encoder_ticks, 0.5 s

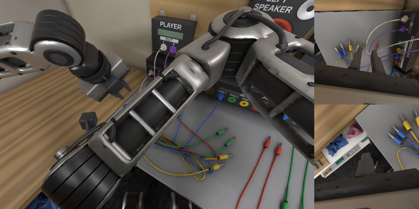R joints 96 -14 -101 122 60 -81 107, 223 141 899, 37 29 -88, 57 -82 -3, 0. L joints 88 47 -78 131 73 -84 127, 399 105 980, 41 -20 -89, 59 -68 43, 23. Torso joints 373. Base. Head 0 49. Camera 118 0 1243, 66 0 -75, 0 -100 0
3143,1884,896,3432,2734,1126,3264,0,3047,2587,1155,3542,2875,1096,3495,23,373,0,0,2048,2048,2605

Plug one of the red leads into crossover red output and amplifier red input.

3148,1920,888,3409,2736,1157,3191,0,3047,2587,1155,3542,2875,1096,3495,23,373,0,0,2048,2047,2605
